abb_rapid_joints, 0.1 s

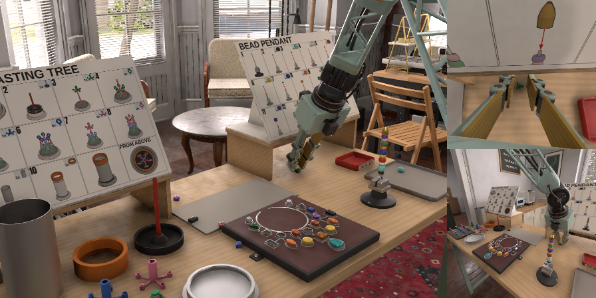R joints 38 46 87 31 25 -53, 879 -566 33, 47 -9 -88, -19 -98 0, 26. Torso joints 33. Base. Camera 7 457 559, 72 -60 -34, -65 -76 -2
MoveAbsJ [37.8,46.3,86.7,31.2,24.7,-53.0], vmax, fine, tool0;
g_MoveTo 25.7;
Set_torso [33.4];
Set_base [0.0,0.0,0.0];

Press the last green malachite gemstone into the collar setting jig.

MoveAbsJ [37.8,46.3,86.7,31.3,24.6,-53.1], vmax, fine, tool0;
g_MoveTo 8.7;
Set_base [0.0,0.1,0.0];
